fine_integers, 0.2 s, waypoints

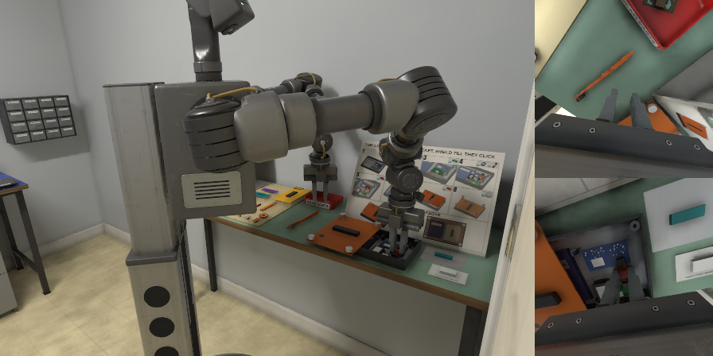R 530 -40 826, 0 0 -100, 68 -74 0, 15. L 383 231 883, 0 0 -100, 98 -20 0, 24. Base. Camera 83 -805 1299, 11 95 -30, 99 -13 -4
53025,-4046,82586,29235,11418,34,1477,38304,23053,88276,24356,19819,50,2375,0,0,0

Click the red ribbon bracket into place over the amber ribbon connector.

53043,-4048,81479,29274,11434,-35,0,38491,23049,88192,24361,19830,18,2375,3,0,0
